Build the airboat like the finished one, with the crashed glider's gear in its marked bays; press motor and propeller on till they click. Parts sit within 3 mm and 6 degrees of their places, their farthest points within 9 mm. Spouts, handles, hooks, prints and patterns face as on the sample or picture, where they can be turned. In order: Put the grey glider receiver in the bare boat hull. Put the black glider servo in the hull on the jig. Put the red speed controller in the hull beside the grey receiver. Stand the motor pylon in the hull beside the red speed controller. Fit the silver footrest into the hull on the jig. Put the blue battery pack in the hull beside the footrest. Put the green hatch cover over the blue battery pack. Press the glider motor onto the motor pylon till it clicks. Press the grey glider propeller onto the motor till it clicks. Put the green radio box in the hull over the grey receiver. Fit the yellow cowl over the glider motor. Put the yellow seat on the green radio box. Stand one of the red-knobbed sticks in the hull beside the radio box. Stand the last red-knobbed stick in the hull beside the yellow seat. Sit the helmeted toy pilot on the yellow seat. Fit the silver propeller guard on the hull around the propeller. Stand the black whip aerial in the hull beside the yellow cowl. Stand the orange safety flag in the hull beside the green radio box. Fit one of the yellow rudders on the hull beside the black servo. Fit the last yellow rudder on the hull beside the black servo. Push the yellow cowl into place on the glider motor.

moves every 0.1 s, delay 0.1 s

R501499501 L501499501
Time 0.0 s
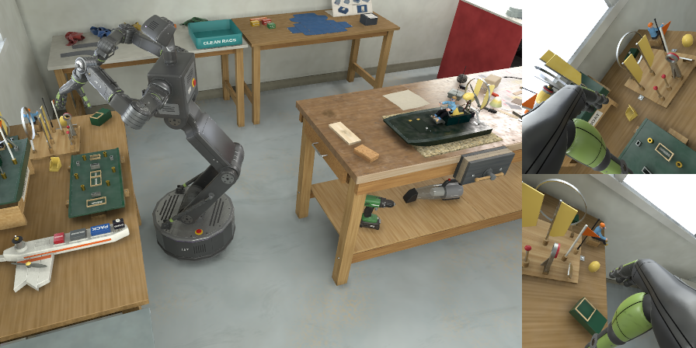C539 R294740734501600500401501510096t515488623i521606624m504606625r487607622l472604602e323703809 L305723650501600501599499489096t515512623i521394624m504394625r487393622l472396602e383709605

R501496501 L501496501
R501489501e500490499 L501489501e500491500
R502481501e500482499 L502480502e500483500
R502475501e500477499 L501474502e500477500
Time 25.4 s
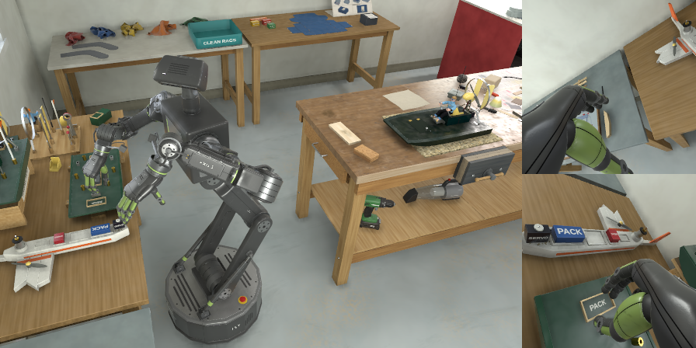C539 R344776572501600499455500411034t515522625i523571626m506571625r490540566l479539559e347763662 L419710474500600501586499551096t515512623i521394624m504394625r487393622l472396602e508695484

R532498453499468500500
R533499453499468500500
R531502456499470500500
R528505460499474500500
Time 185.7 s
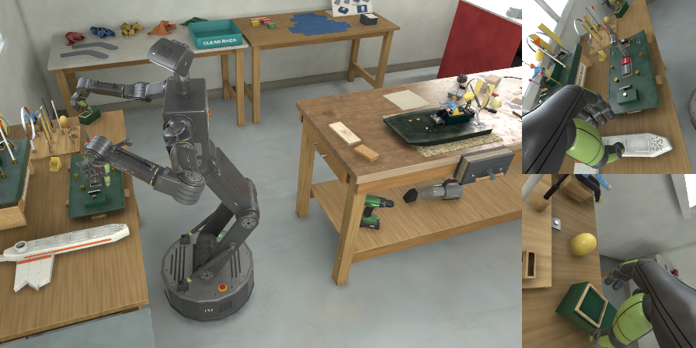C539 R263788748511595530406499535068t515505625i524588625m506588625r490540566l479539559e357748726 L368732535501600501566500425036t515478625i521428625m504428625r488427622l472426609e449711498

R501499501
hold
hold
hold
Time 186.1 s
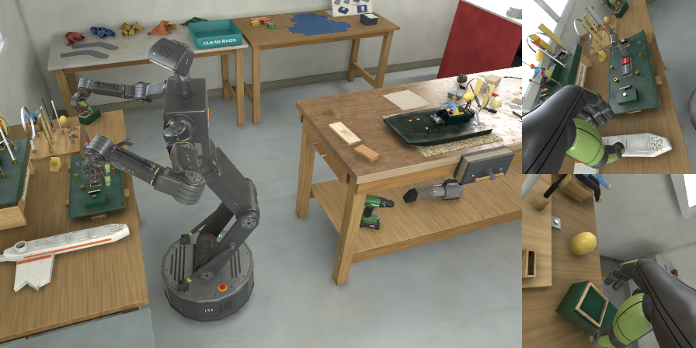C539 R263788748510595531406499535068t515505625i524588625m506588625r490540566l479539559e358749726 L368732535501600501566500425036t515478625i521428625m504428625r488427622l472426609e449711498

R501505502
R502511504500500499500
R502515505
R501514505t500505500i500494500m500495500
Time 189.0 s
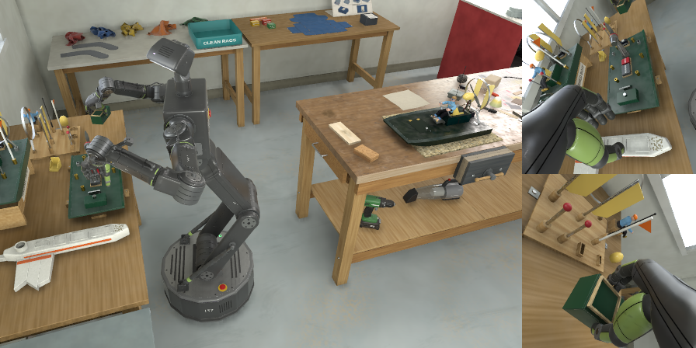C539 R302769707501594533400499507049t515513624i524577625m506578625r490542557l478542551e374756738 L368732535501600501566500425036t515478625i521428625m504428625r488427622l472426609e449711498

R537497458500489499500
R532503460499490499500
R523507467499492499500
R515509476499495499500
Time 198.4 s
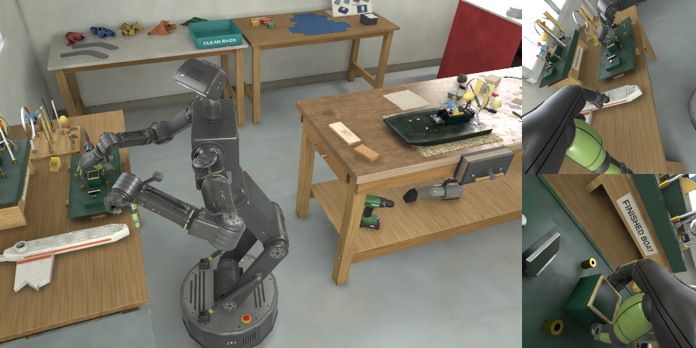C539 R322786606489594532405499469049t515513624i524577625m506577625r490543556l478542551e391765659 L400732490501600501566500425096t515512623i523394624m506394625r490460568l478462562e481711453

hold
Lr500500499
Ll500499499
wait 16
Rt501514499i500493499m500494499 L491498508500496500500t500484501i500511501m500511500
Rt500501500i500499500m500499500 L480496516500492500500t500482501i500512501m500513500
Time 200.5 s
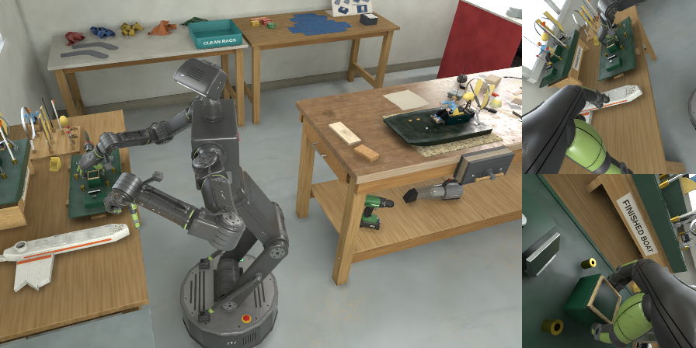C539 R322786606489594532405499469049t515513624i524577625m506577626r490543556l478542551e391765659 L400732490501600501566500425096t515512623i523394624m506394625r490460566l479461560e481711453

Rt500498500i500502500m500502500 L467495525500486500500t500485501i500513500m500512500
Rt500496500i500504500m500504500 L458495532500480500500t500493500i501512500m500512500
R501499501t500494500i500508500m500509500r500499502l500499501 L452494537500476500500t500492500i501512500m500512500
R501496501499500500500i500507500m500507500r500498504l500498504 L449493538500473501500t500492500i500502500m500502500
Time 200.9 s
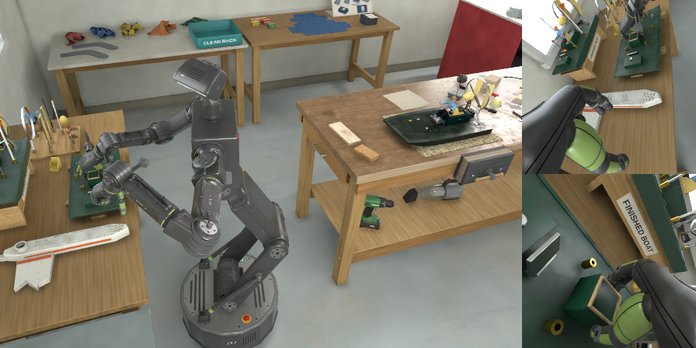C539 R322786606489594532405499469056t515509624i524580625m506581626r490543556l478542551e391765659 L385731500502600501582499443066t515493624i524413625m506412625r490460566l479461560e464715450

R502489498t500498500l501497504 L448492539500471501500t501479498i499506500m500506499r500500498l500500498e419507516
R503480495t500501500r500499506l501499505 L448492539499470501500t500495500i499504500m500503500r500500499l500500499e420499525
R506472494500499500500l500500503 L448493539499471501500t501485498i499513499m500512499r500500498l500500498e424493533
R509466496499498499500r500500504l500500503 L449493538499472501500t499509501i501500500m500501501r500500501l500500501
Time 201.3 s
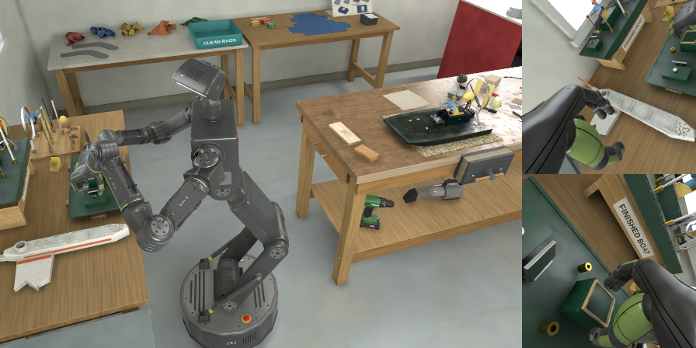C539 R323779604489594531405499468064t515507624i524586625m506586626r490540563l479539557e388763657 L359729518501600502599499486042t516478624i523422625m506420625r490460565l478461559e422717461

R519463509497494499500 L450493537499473501500
R529464524495490498500r500500502l500500502 L454494535499476501500
R535467537494488497500 L463495529499482501500t500505500i500498500
R538470542494487497500 L474496521499488501500l501500500
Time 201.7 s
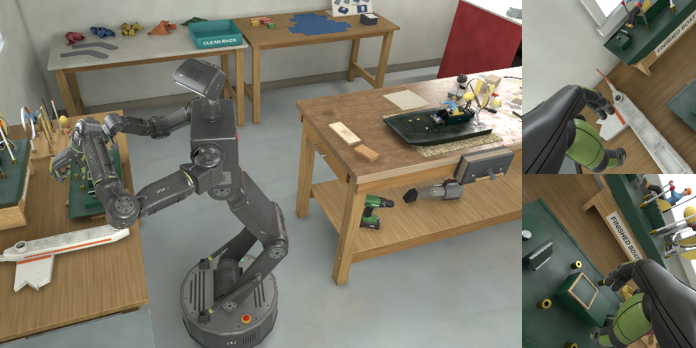C539 R331766609488596525409499459064t515507624i524586625m506587626r490541565l478539559e388761663 L341727531500600501599499517052t515486624i524419625m506419626r490460566l478461560e404713475

R539472543495486497500e522489550 L487498510500493501500
R539474543495486496500e527480556 L497499502
R538475543494486495500l501500500e532479553
R538475543494485495500e537483546
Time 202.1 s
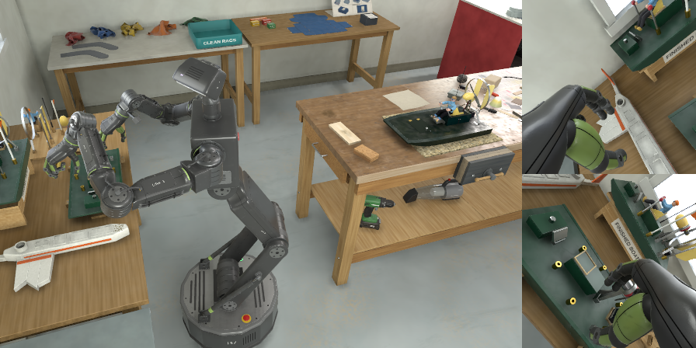C539 R347755627488598515419498442064t515507624i524586625m506587626r490541566l478539559e398756684 L336726535500600501597500526054t515488624i524419625m506419626r490460566l479461560e397711483

R538476544495485495500e539486540
R538476544495485494500e544479541
R538476544495485494500e545475536
R537475543495486494500e539483525
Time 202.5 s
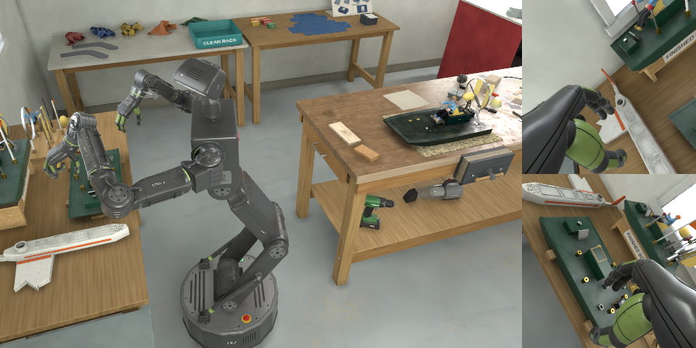C539 R365744648493600504435498424064t515507624i524586625m506587626r490541566l479539559e420746706 L336726535500600501597500526054t515488624i524419625m506419626r490460566l479461560e397712483

R536476540496487494500e534486518
R533477536497488495500e529485515
R527480529498491496500e522486511
R520485520499494497500e514489507
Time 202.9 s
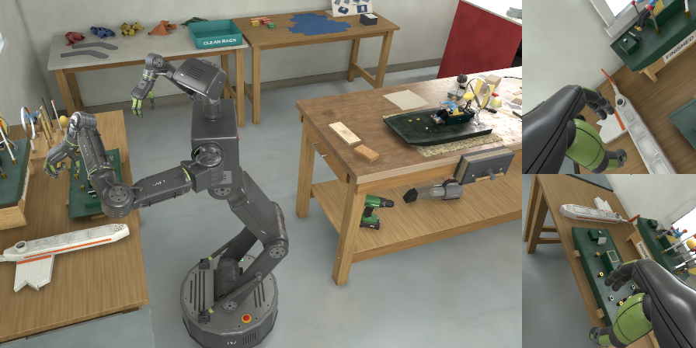C539 R378736662498600498448497415064t515507624i524586625m506587626r490541566l479539559e430742711 L336726535500600501597500526054t515488624i524419625m506419626r490460566l479461560e397712483

R511491511500497498500e507492504
hold
hold
hold
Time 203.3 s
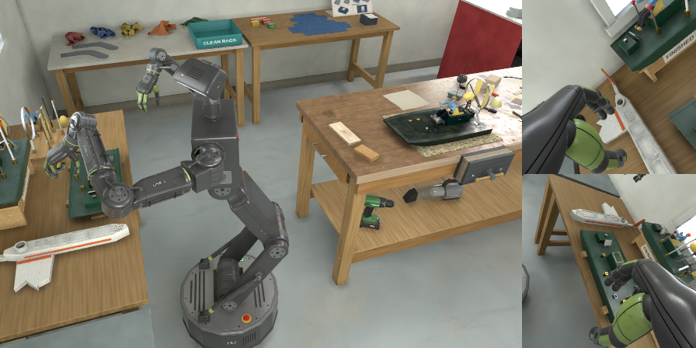C539 R381733666500600498451498413064t515507624i524586625m506587626r490541566l479539559e434740713 L336726535500600501597500526054t515488624i524419625m506419626r490460566l479461560e397712483

hold
hold
R502498497 L503499498
hold
L502499498
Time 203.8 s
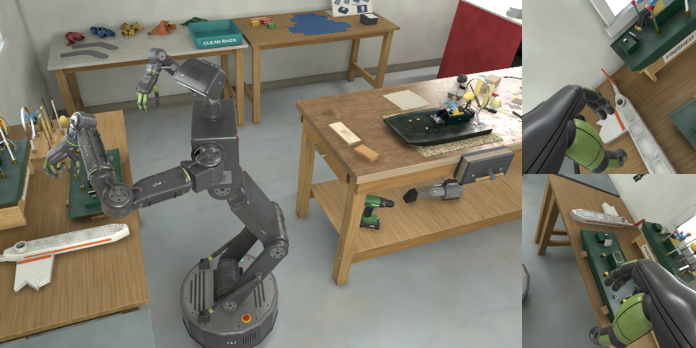C539 R381733666501600498451498413064t515507624i524586625m506587626r490541566l479539559e434740713 L336726535500600501597500526054t515488624i524419625m506419626r490460566l479461560e398712483

hold
hold
B501499500
L502499499 B503496498
B507491495
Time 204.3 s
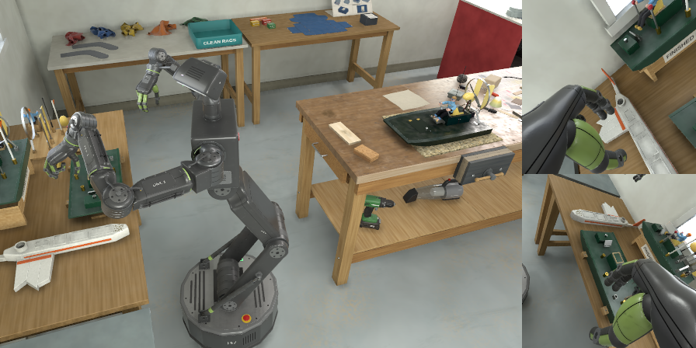C539 R381733666501600498451498413064t515507624i524586625m506587626r490541566l479539559e434739713 L336726535500600501597500526054t515488624i524419625m506419626r490460566l479461560e397712483

R500500500 B512484491
B517477488
B521471486
B525466483
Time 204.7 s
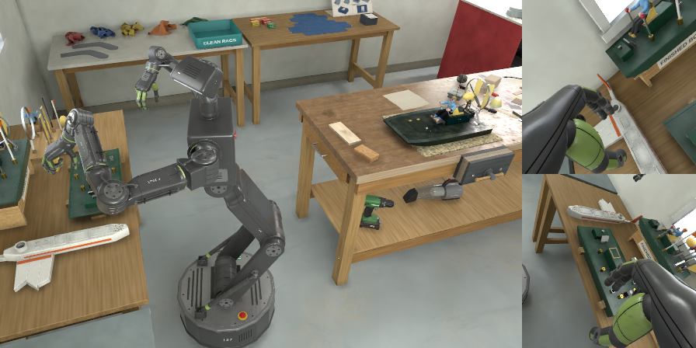C539 R379733672500600498449498414064t515507624i524586625m506587626r490541566l479539559e432739720 L330726543499600502597500523054t515488624i524419625m506419626r490460566l479461560e390712490

B528462480
B531457477
B534453476
B537449474
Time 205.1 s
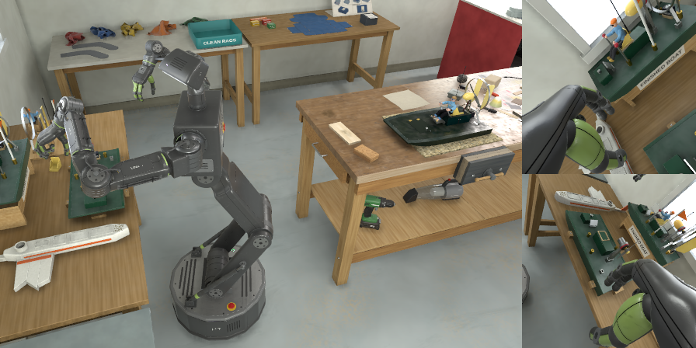C539 R370733693501600498444498417064t515507624i524586625m506587626r490541566l479539559e426739736 L314726566500600502598500518054t515488624i524419625m506419626r490460566l479461560e371712510

B539446472
B541444471
B542442471
B542441470
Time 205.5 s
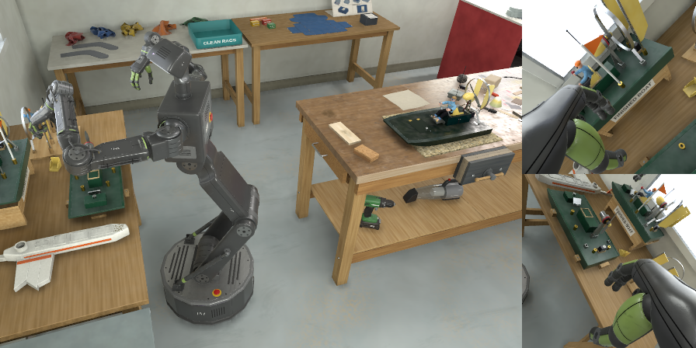C539 R360733722500600498438498422064t515507624i524586625m506587626r490541566l479539559e420739760 L294726600500600501600500510054t515488624i524419625m506419626r490460566l479461560e347712539

B542441469
B542442470
B542443471
B540444472
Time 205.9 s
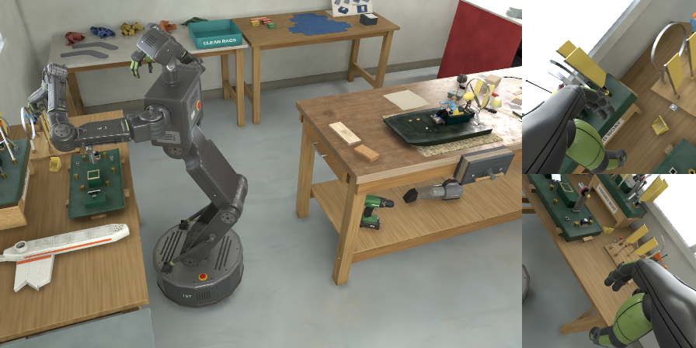C539 R352733759500600497430498429064t515507624i524586625m506587626r490541566l479539559e415740794 L274726644500600501600500500054t515488624i524419625m506419626r490460566l479461560e318712582

B538447472
B536450474
B534454476
L501499497500500500500 B531458479
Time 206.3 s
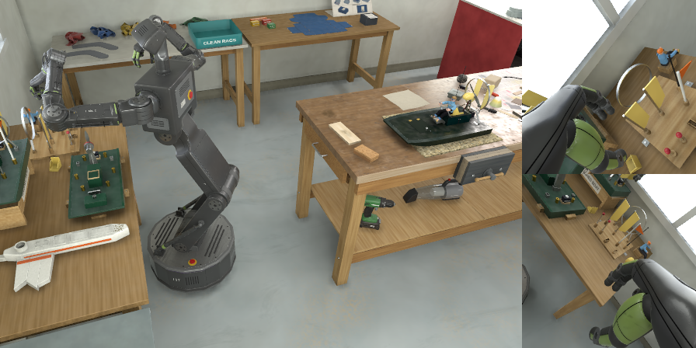C539 R349733785500600497425498434064t515507624i524586625m506587626r490541566l479539559e414740812 L263726677500600501600500492054t515488624i524419625m506419626r490460566l479461560e304712607

B527463481
B523468483
B520474486
L502498497 B516479489
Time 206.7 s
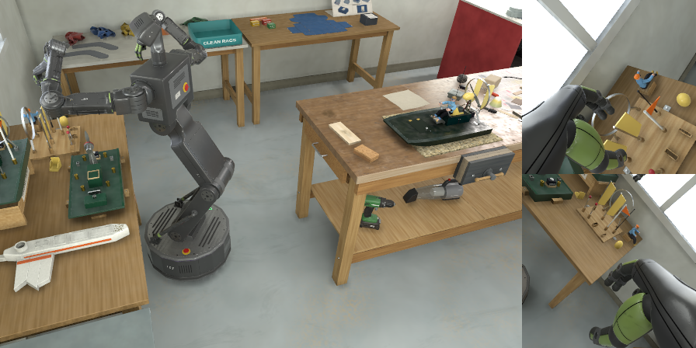C539 R347733807500600497421498438064t515507624i524586625m506587626r490541566l479539559e414740830 L255726704500600501599500486054t515488624i524419625m506419626r490460566l479461560e292712631

B511485493
B506492496
hold
hold
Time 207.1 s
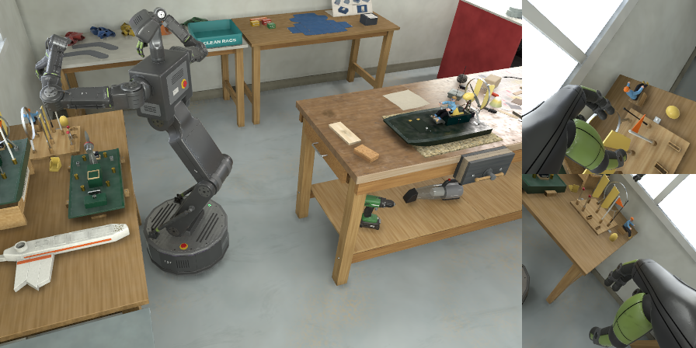C539 R347733816500600497420498440064t515507624i524586625m506587626r490541566l479539559e414739838 L252726715500600501599500484054t515488624i524419625m506419626r490460566l479461560e288712641

hold
hold
hold
hold
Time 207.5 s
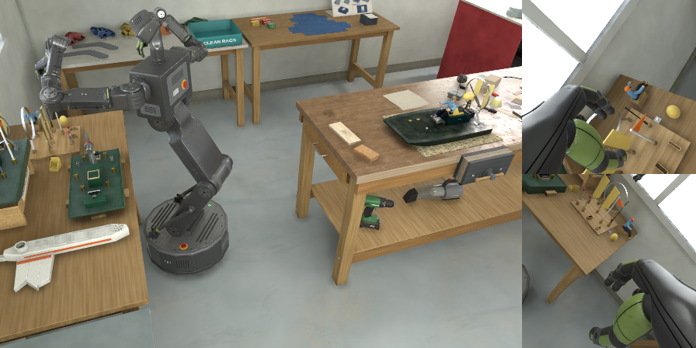C539 R347733815500600498420498440064t515507624i524586625m506587626r490541566l479539559e415739837 L252726714500600501599500484054t515488624i524419625m506419626r490460566l479461560e287712642

hold
hold
hold
L498508501
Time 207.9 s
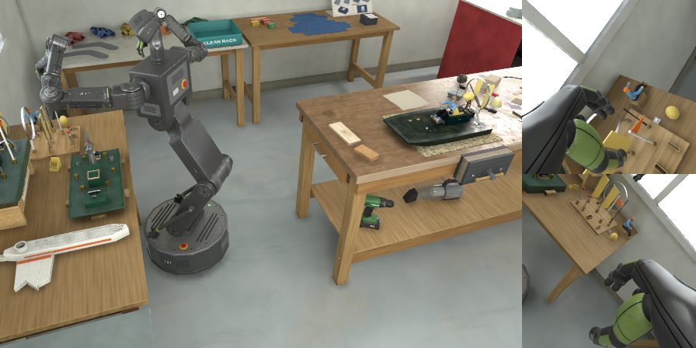C539 R347733816500600497420498440064t515507624i524586625m506587626r490541566l479539559e415740837 L252726715500600501599500484054t515488624i524419625m506419626r490460566l479461560e287712642

L496518507
L496528519
L498532529
L502536538500497500500
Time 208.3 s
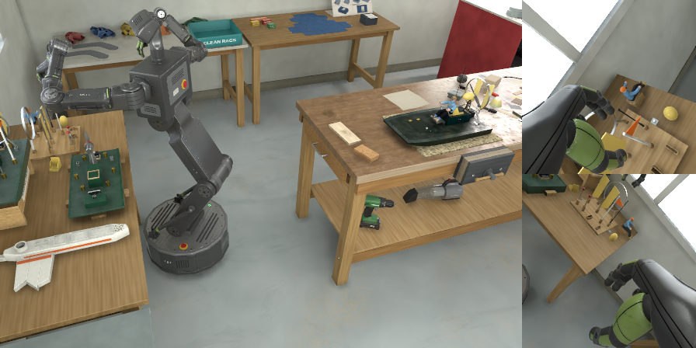C539 R347733815500600498420498440064t515507624i524586625m506587626r490541566l479539559e414740837 L251733719500600501599500484054t515488624i524419625m506419626r490460566l479461560e287715645

R501499499 L504536542500493501500
L504537544500490501500
L503537543501489500500e502511546
L501538542501488500500
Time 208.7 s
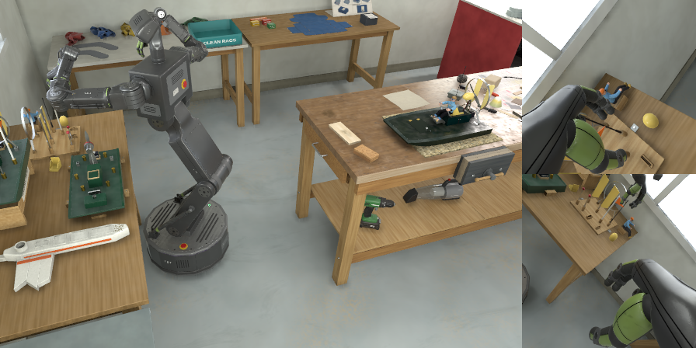C539 R347733816500600498420498440064t515507624i524586625m506587626r490541566l479539559e414740837 L251749736500600501600500493054t515488624i524419625m506419626r490460566l479461560e286722661

L498540540500488501500
L495544535500487501500
L490546527501487501500
L481544509501487501500
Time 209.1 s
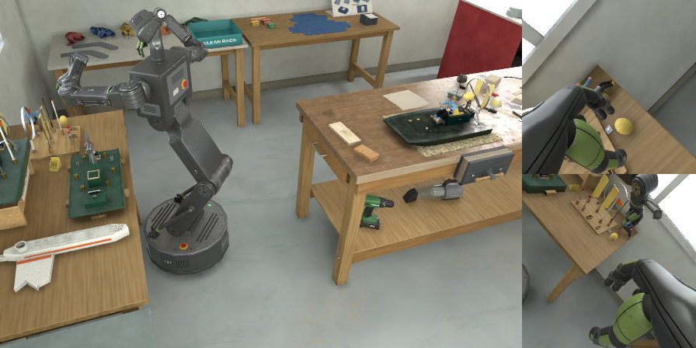C539 R347733816500600498420498440064t515507624i524586625m506587626r490541566l479539559e415739838 L250770756501600501599499514054t515488624i524419625m506419626r490460566l479461560e291730685

L474541488500488501500
L472531471501490500500
L475521464501492500500e496508483
L482514469e495504483
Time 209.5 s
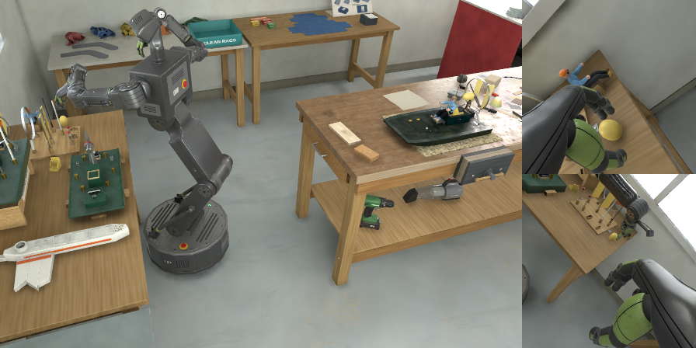C539 R347733816500600497420498440064t515507624i524586625m506587626r490541566l479539559e415739838 L241785753500600501596499529054t515488624i524419625m506419626r490460566l479461560e293736687

L489511479
L496506489
hold
hold
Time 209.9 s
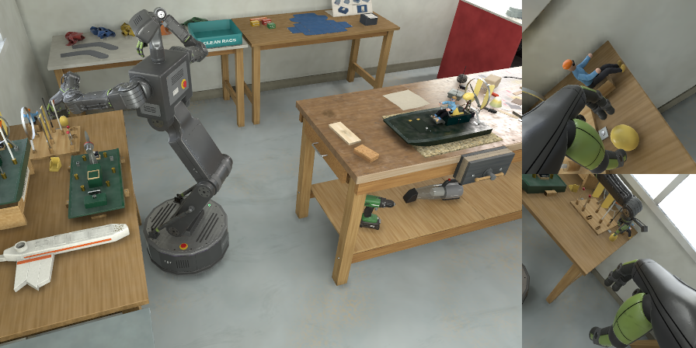C539 R347733815500600498420498440064t515507624i524586625m506587626r490541566l479539559e414740837 L235790743500600501595499532054t515488624i524419625m506419626r490460566l479461560e291737680

hold
L500505499
L500511499
L501515499500500499500
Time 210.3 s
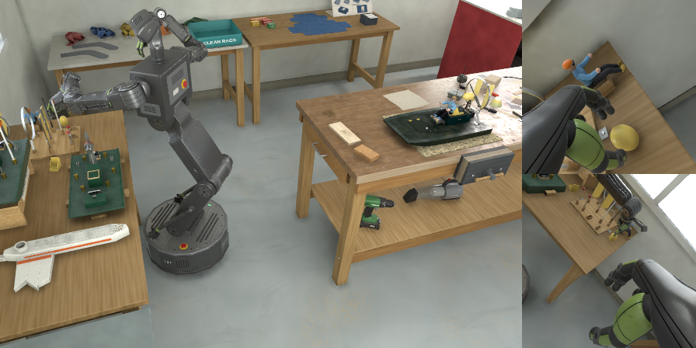C539 R347733816500600497420498440064t515507624i524586625m506587626r490541566l479539559e414739837 L235791743500600501595500532054t515488624i524419625m506419626r490460566l479461560e291738680

L501514498t500495500i500505500m500505500
L501512498
L501509499t500495500i500505500m500506500
L501504499t500496500i500505500m500506500
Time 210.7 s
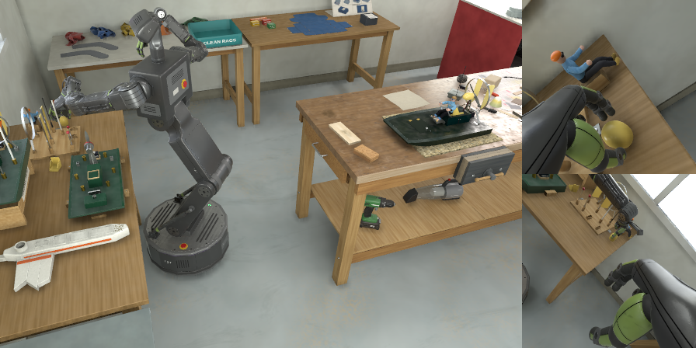C539 R347733816500600498420498440064t515507624i524586625m506587626r490541566l479539559e414739837 L235798743501600501595499532046t515484624i524423625m506423626r490460566l479461560e293741682

Lt500496500i500505500m500506500
Lt500496500i500505500m500506500
Lt500496500i500505500m500506500
Lt500501500i500505500m500501499
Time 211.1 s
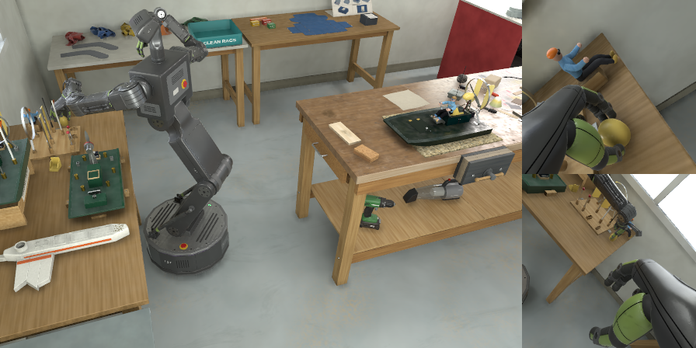C539 R347733816500600498420498440064t515507624i524586625m506587626r490541566l479539559e414739837 L235798743501600501595499532037t515480624i524429625m506429626r490460566l479461560e293741682

Li500505500m500500499
Lt501489498i499504499m500506498r500500499l500500499
Lt502476495i499507498m500511497r500500497l500500497
L501498499t502481496i499505498m500508498l501500497
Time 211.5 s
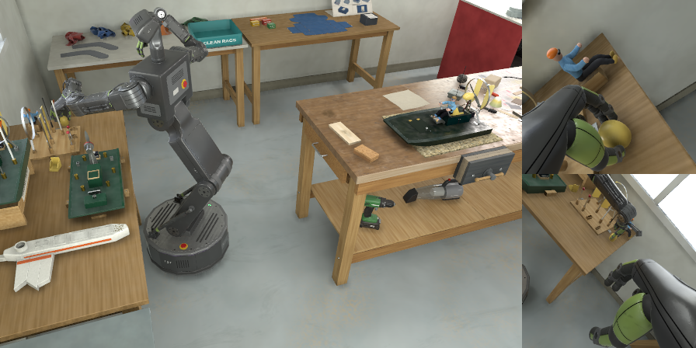C539 R347733816500600497420498440064t515507624i524586625m506587626r490541566l479539559e414739837 L235798743501600501595499532035t515482624i524432626m506431625r490460566l479461559e293741682

L505491500i499506498m499508497r500500497
L511482501t501481496i499509498m499510497r500500497l501499497
L522474503502500499500t500480495m500511496
L531468505504500496500m500511496r500500497l500500498
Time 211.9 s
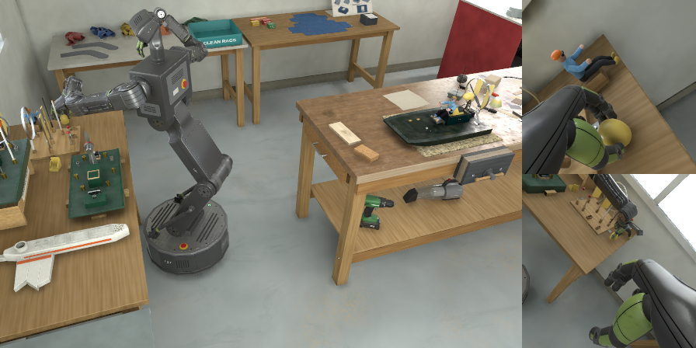C539 R347733816500600497420498440064t515507624i524586625m506587626r490541566l479539559e414739837 L237795744501600501595499532033t516479624i524431625m506431625r490460562l479461556e292740681

L535462506509500491500t501479495i498510497m500512496r500499497l500500498e493488488
L533456507514500486500t501476494i498511497m499513496l500500498
L525450506518500483500t502473492i498512496m500514494r500499498l500499498
L517447504520500481500t502472491i498513496m500515494e494486487
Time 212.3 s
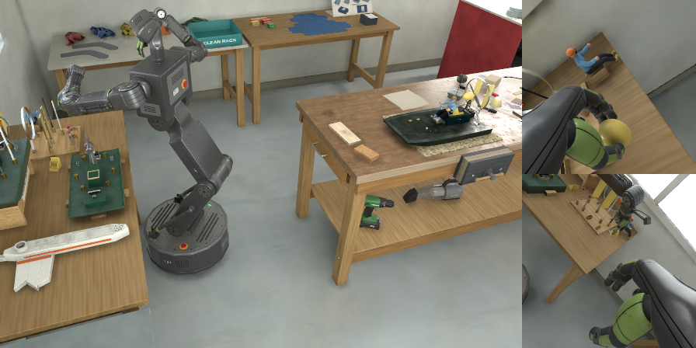C539 R347733816500600497420498440064t515507624i524586625m506587626r490541566l479539559e415739837 L252777748515597517593480530032t515479624i524432625m506432625r490459558l479460553e289736673

L506444502521500480500r500499498l500499499e493478487
L498443502521499479500l500499499e495477491
L491443501522499479500
L488445501522500480500t500479495i499509498m500511496r499499499l500499499
